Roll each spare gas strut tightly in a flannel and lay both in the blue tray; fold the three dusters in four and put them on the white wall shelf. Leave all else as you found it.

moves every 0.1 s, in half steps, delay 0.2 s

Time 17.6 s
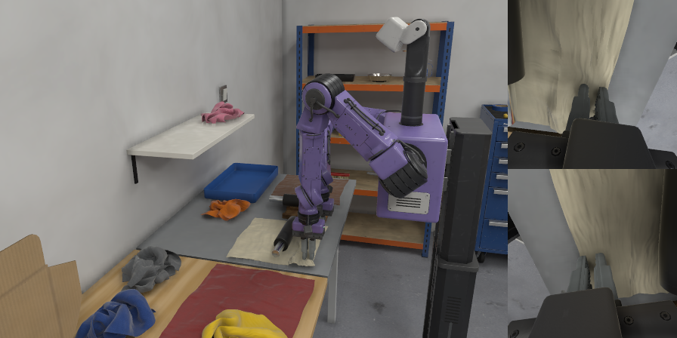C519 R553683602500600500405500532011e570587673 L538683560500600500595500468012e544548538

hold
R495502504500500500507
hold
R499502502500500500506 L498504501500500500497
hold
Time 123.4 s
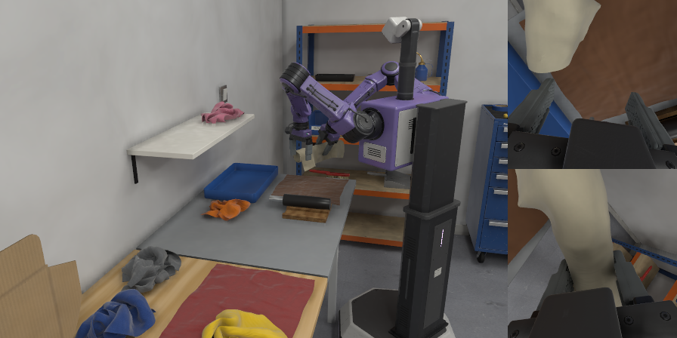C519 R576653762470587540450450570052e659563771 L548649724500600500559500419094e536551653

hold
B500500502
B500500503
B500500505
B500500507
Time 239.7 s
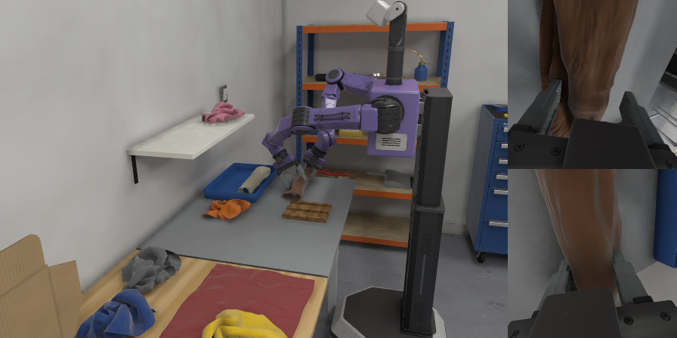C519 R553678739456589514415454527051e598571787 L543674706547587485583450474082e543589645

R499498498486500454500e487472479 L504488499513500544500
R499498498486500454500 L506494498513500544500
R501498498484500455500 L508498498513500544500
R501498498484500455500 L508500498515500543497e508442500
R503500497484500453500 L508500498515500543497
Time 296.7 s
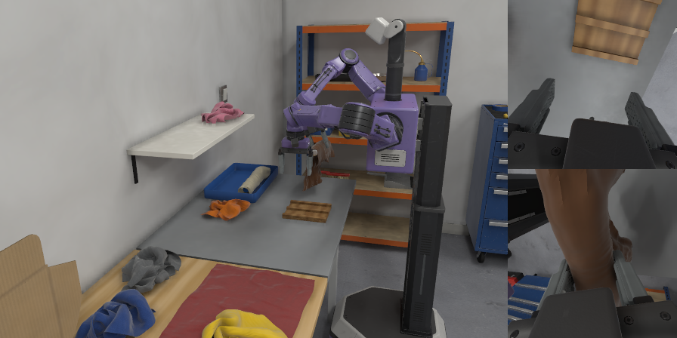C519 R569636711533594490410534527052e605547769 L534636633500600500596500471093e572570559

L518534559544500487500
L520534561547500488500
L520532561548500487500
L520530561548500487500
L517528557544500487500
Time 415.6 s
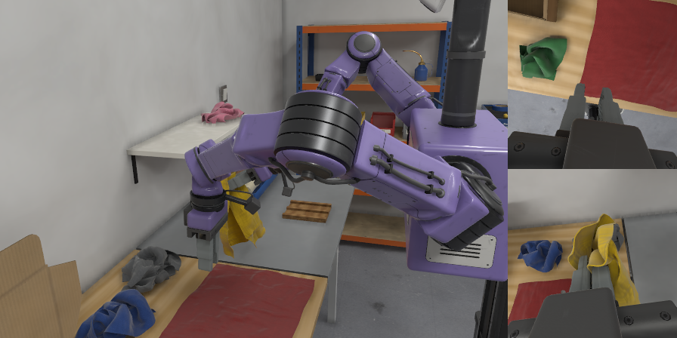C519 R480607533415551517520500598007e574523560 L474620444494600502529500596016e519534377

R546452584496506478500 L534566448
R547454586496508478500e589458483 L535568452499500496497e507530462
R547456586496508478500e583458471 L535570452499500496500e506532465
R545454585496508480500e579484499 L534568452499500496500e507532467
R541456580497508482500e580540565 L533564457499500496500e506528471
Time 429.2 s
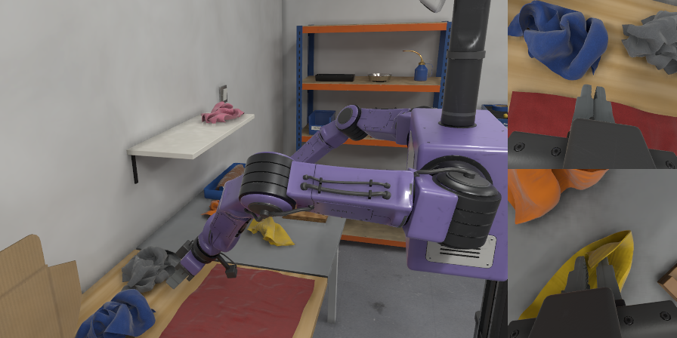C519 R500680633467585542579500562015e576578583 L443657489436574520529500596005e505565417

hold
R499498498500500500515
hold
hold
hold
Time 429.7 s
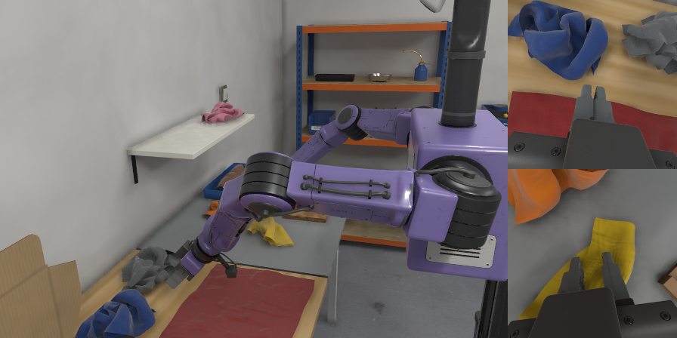C519 R500680633467585542579500562030e576578583 L443657489436574520529500596005e505565417

R505490503
R514472504
R521454506e538466522
R525444507
R519440507505498503494
R504438507511496509500
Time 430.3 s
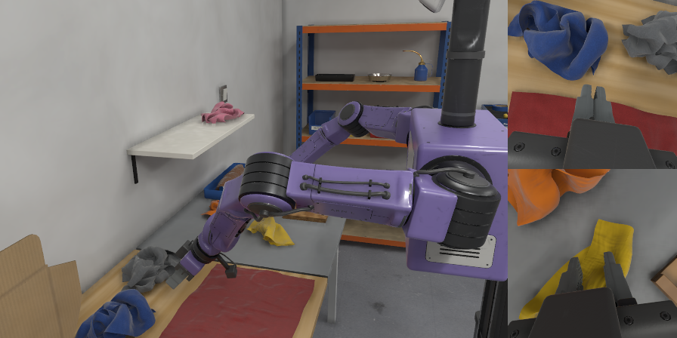C519 R502676633467585542579500562030e579575585 L443657489436574520529500596005e505565417

R490438507517494514494
R483438507520492517500
R483448505519492515494
R490466503
R496486501506498505495
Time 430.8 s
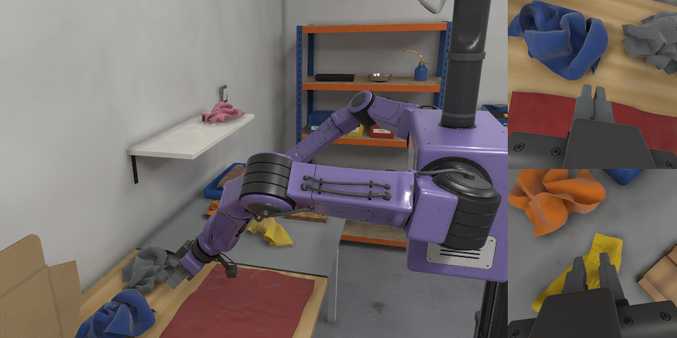C519 R503663635461579548577500564020e587568589 L443657489436574520529500596005e505565417

hold
hold
hold
R500498500
hold
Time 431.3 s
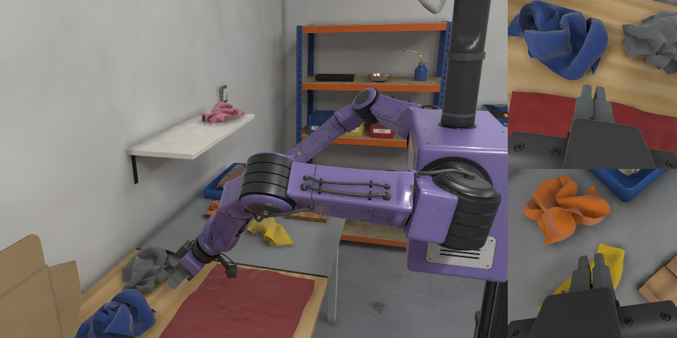C519 R502659635456574551576500566008e589567589 L443657489436574520529500596005e505565417

R500498500500500500503e507506502 Le502498499
R500498500500500500503e509510503 L499498498e501502496
R500498500500500500497e514514504 Le500506494
Re514516504 Le502508491
Re518522503 Le502512491
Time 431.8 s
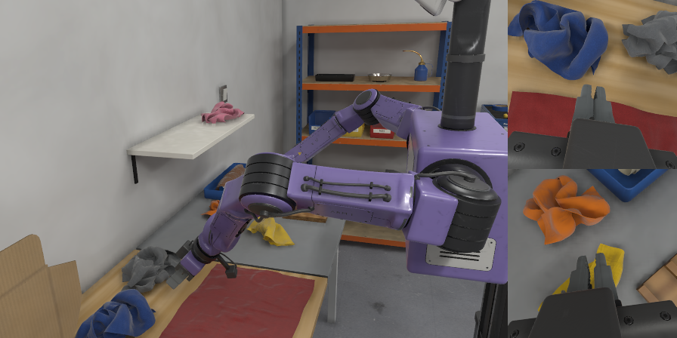C519 R502659635456574551576500565005e590567590 L443657489436574520529500596005e505565417

Re520526502 Le503514489
Re521528502 L500498500e505516488
Re521532502 Le505518488
Re521534502 Le507520488
Re521536502 Le507522488
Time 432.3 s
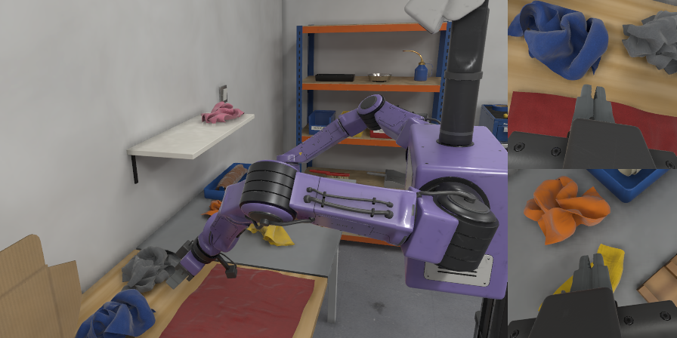C519 R502659635456574551575500566005e594572590 L443657489436574520529500596005e506567415

Re521536502 Le507522488
Re520536502 Le507522488
R499500498e517534501 Le507522488
Re515532500 Le505522490
Re513530500 L500500500e506520492
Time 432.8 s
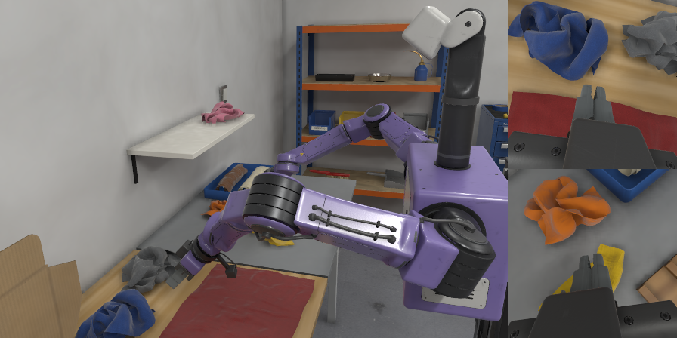C519 R502659635456574551576500566005e598579591 L443657489436574520529500596005e507572412

R500502500e511524501 Le505516494
Re508520500 L500502500e503512495
Le503508497
hold
hold
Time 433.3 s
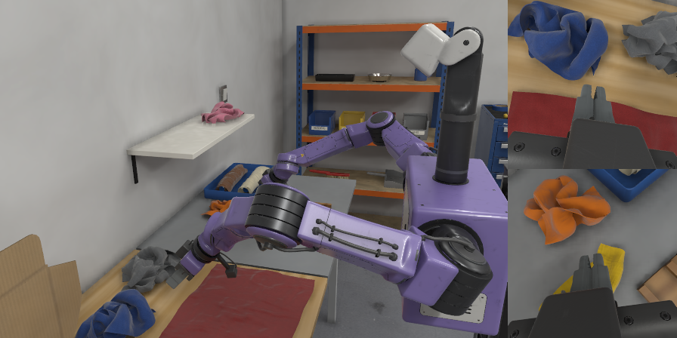C519 R501659635456574551576500566005e601585591 L443657489436574520529500596005e508576410

hold
hold
R488520514 L482520518501506502500
R472540532 L463542536501514504500
R461556543 L446560550502518506500
R456562547 L442564555502520508500
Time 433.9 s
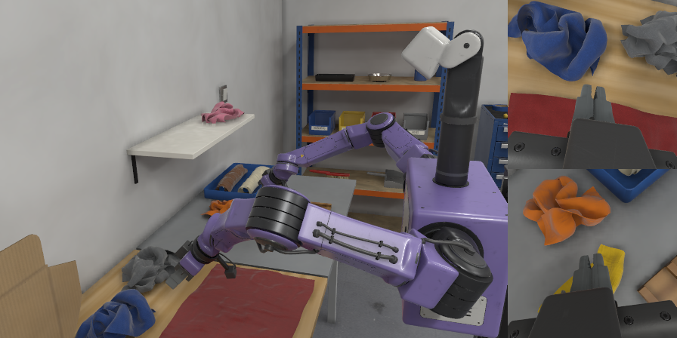C519 R501660636456574551576500566005e601586591 L442658490436574521531499595005e508577411

R458558546 L443562553503520510500
R460550546 L448554549503520510500
R461540543 L451546540
R461532543 L454540533
R460524541 L456534526
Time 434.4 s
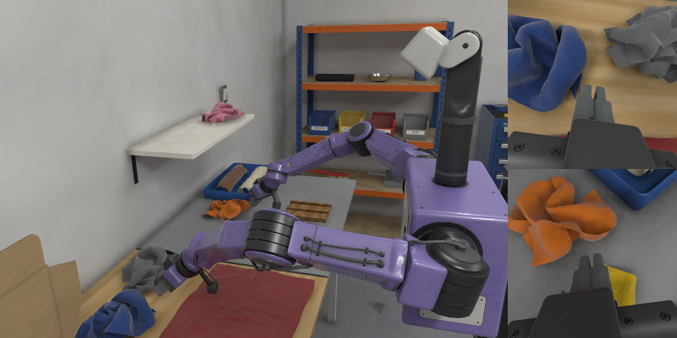C519 R492672646457575551576500565005e585592588 L430671501436570531544500590005e506591421

R460516541 L458528521
R462512541 L460522519
R465510538 L463520515
R478510525 L472516511
R490508514501500502497
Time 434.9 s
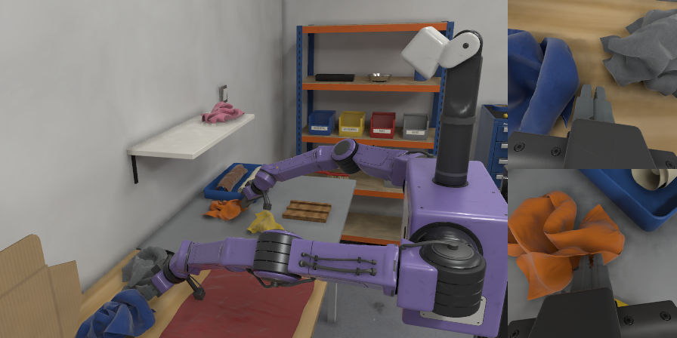C519 R484677655457575551576500566005e572605582 L421677506436570532545500589005e509606430

hold
R501500502500500500507
hold
hold
hold
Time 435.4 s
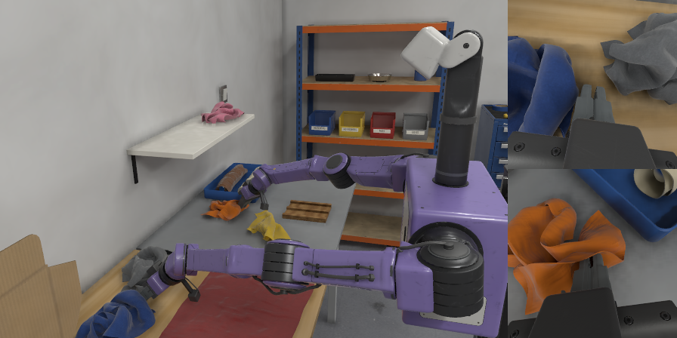C519 R482678658456574550575500566004e565615575 L418679507436570532545500589005e513614436

hold
R502498499 L502500499
hold
hold
hold
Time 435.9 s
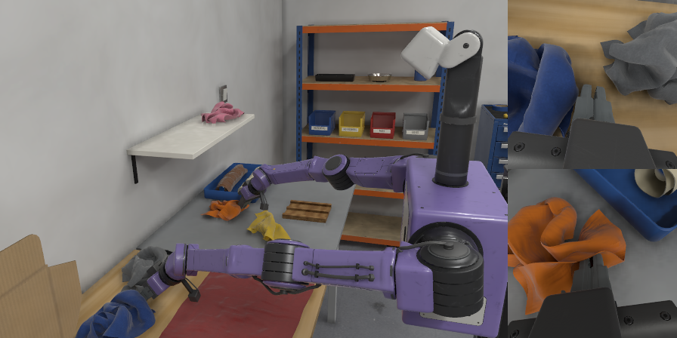C519 R482678658456575550575500566004e564615574 L418679507436570532545500589005e513614436

R500500500500500500507 L500500500500500500514
hold
hold
hold
R500500500500500500506 L500500500500500500515
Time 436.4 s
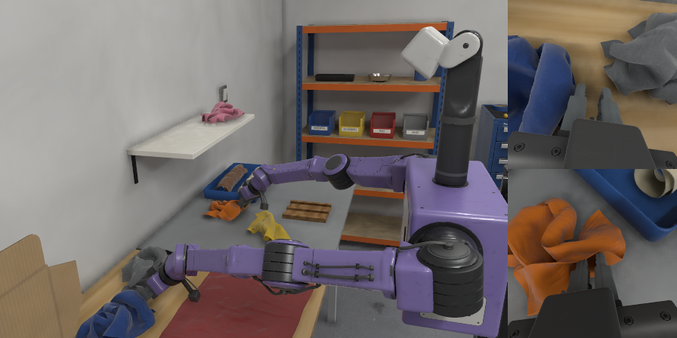C519 R482678658456575550575500566011e565615574 L418679507436570532545500589019e513614436

hold
R500500500500500500506 L500500500500500500516
hold
R499498498500500500507 L499500498500500500515
hold
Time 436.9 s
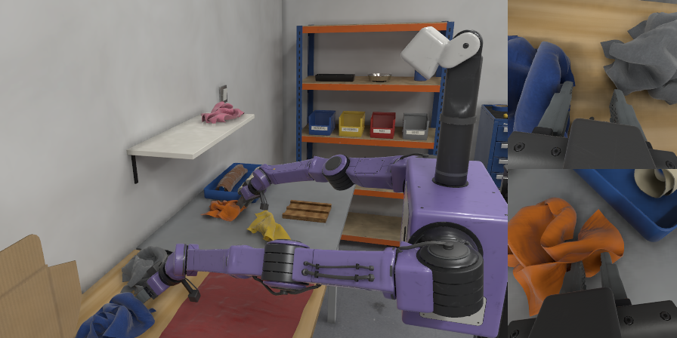C519 R482678658456575550575500566023e564615574 L418679507436570532545501589050e513614436

hold
L500498500
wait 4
R502500499
hold
hold
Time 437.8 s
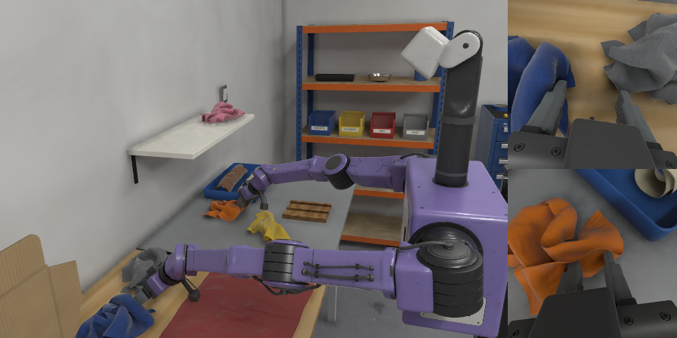C519 R481678658456575550575500566030e565615574 L418679507436570532545501589065e513614436

hold
R507484488 L515486495
R520474475 L529474487e467432447
R533466465 L542462479
R544462453 L554454471
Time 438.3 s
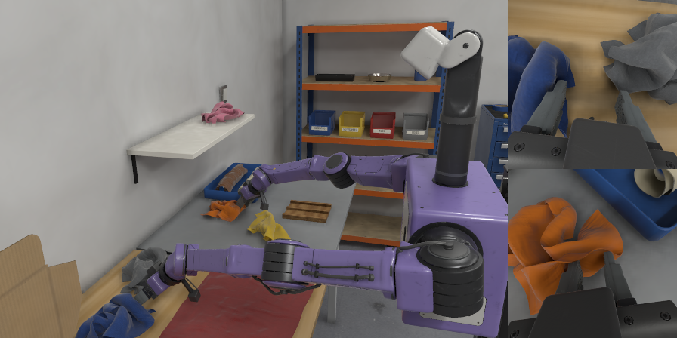C519 R482678657456575550575500566030e566613576 L419679507436570532545500589065e512613435

R548454444500500500505 L561446467500502500497
R549448433498498499500 L567444459493508498500
R549444427495494497506 L569444452484516496500
R547440421492492494500 L567444446476522497497
R545438420491490492505 L566444442472526496500e508424429
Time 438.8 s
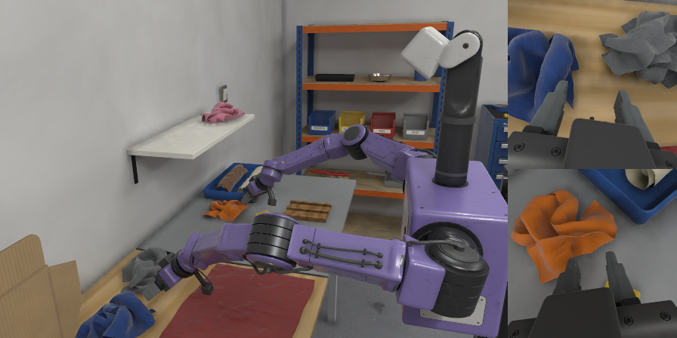C519 R490669648456574551575499566035e582593586 L429669502436569533546501589062e507592422

R542438418491490492500 L564446441471528494497
R542440418493488492505 L564446441471530494500
R540438419493488492500 L564446441469530495497
R541438421493490492500 L564446441470530497500
R531452438494492494500 L549460454476522497497
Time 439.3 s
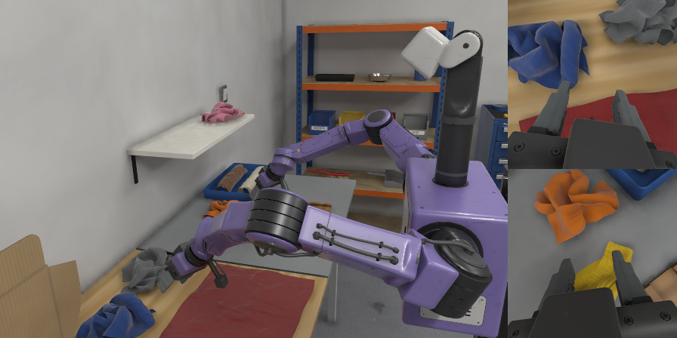C519 R499656631456578544571500571050e600583590 L443658490443577530561515577056e508576407

R520472463 L527476473
L510492491493506498500
hold
R499500502
hold
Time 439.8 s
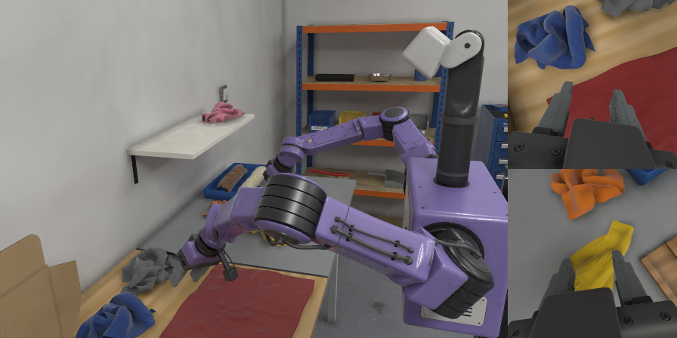C519 R505648620457581539567500574050e610582590 L452650481448582526572524565050e512568399

hold
hold
L499500498
R499498502
L499498498
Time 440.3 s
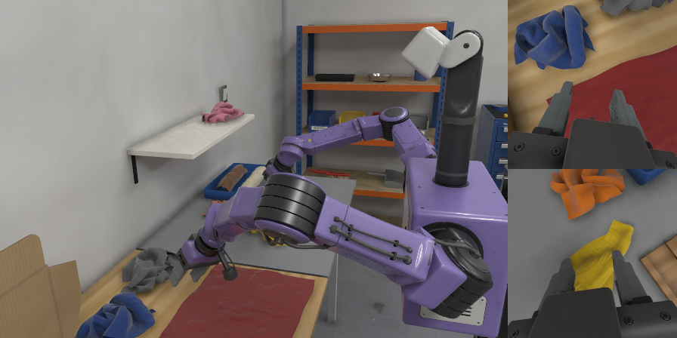C519 R505648620457582539567500574050e610582590 L452650481449582526572525565050e512567399

hold
hold
hold
hold
R498498499
R487488500506498505500
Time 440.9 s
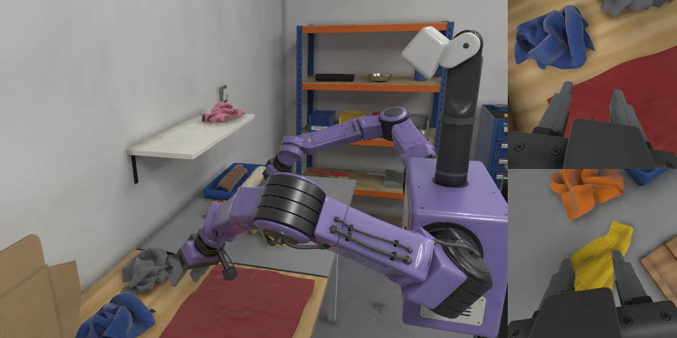C519 R505647620457582539567500574050e610582590 L452650481449582526572525565050e512567399

R468472499512492513500
R444448496520486523500e490484495
R419426487527478534500e485478492
R398402466532468543500e480472489
R382386435533456548500e476472489
R374374396535442552500e473470487
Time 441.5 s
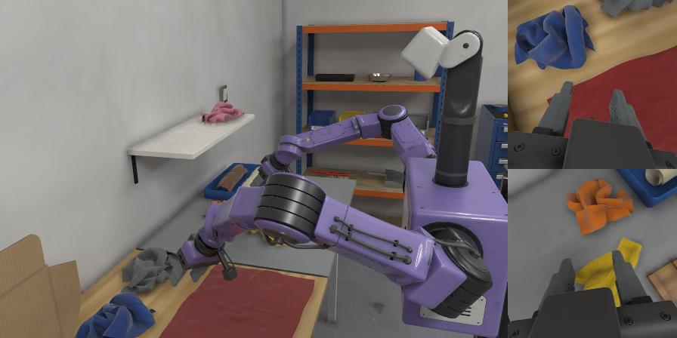C519 R497640620446572543562500579050e608579590 L452650481449582526572525565050e512567399

R375372350532426551500e470468484
R390384301528412546500e467466481
R416408258524398532500e466464479
R455448229523388514500e463464476
R501494220523384493500e465464473
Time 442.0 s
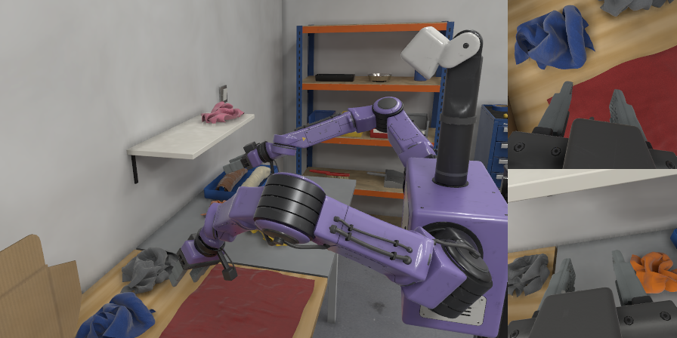C519 R472615598411538525525495597050e602572586 L452650481449582526572525565050e512567399

R545540234530386474500e464466471
R585580269537394455500e464466469
R611610322549408441500e464468469
R625622383559424434500e463470467
R627622443568440435500e465472467
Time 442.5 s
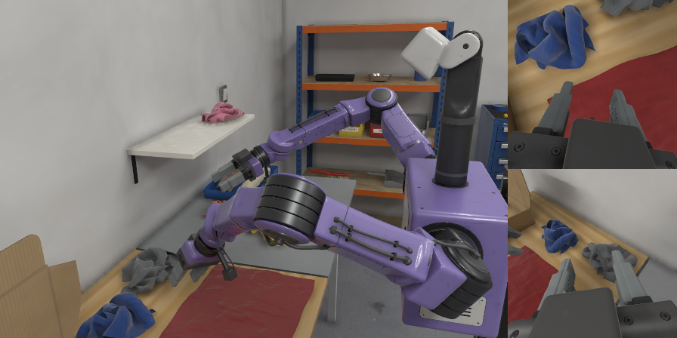C519 R471614542419544460448480583050e594564580 L452650481449582526572525565050e512568399

R617610492574456440500e467474468
R599590529577468450500e470478469
R576564550576478460500e472480471
R556542560568486471500e475484474
R538524557559492480500e481486479
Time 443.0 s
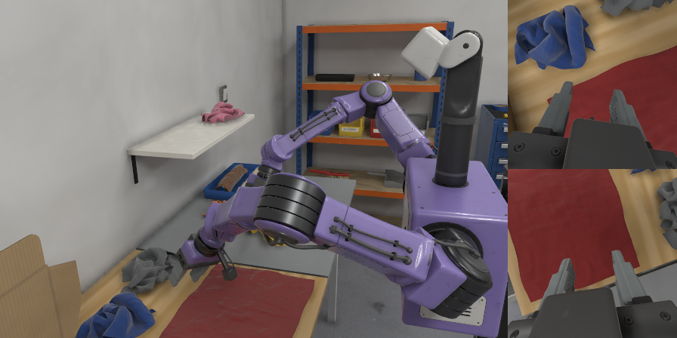C519 R496638529467588467411483542050e587558574 L452650481449582526572525565050e512567399

R523512547544496487500e485490484
R514506531529498493500e490494488
hold
R502500508508500498500
hold
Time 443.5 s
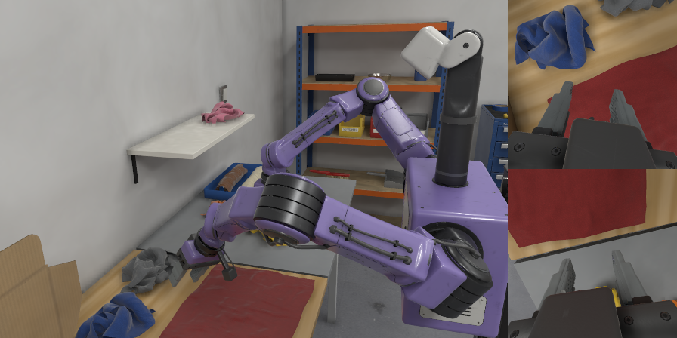C519 R504643539483598502406483529050e584556570 L452650481449582526572525565050e512567399

hold
R502500499500500500500
hold
L508498493498506499500
R500500500 L520496477491516497500e503500468
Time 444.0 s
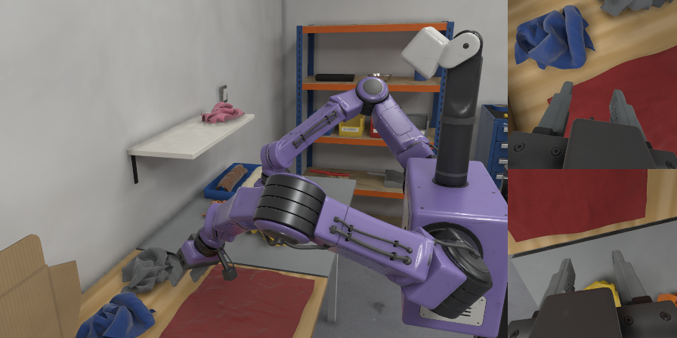C519 R504643540484598505406483529050e583555569 L452650481449582526572525565050e512567399

L531494459483528493500e505500448
L539492449479534492500e509500439
L541492444476538490500
L544492445476538490500
L542492445477538492500
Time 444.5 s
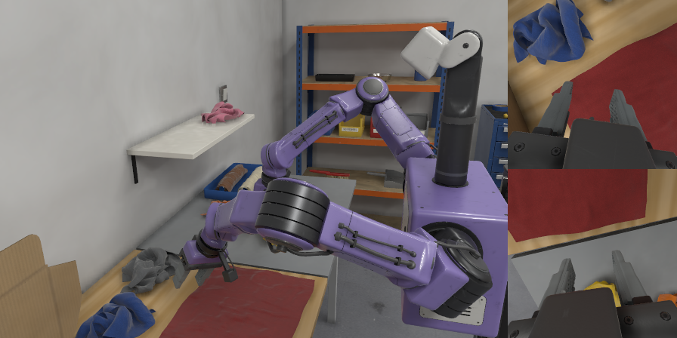C519 R504644540483598505406483529050e583555569 L456649476455585526580527553050e513567392

L542492445477538492500
L541492444476538490500
L543490443476538490500
L543490443476538490500e515506454
L541490444476538490500
